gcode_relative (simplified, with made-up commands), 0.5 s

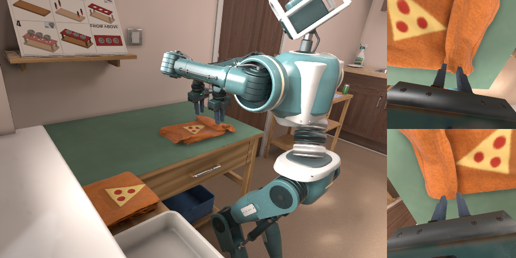R 525 22 72, 0 -19 -98, -1 98 -19, 24. L 376 17 69, 1 -18 -98, 0 -98 18, 24. Base. Camera -426 892 516, 69 -61 -39, -64 -77 7

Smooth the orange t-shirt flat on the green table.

T1 G91 G1 X-0.2 Y2.1 Z41.5 A4.5 B0.2 C0.1 S23.7
T2 G91 G1 X-0.8 Y3.0 Z41.5 A4.5 B0.0 C0.0 S24.4
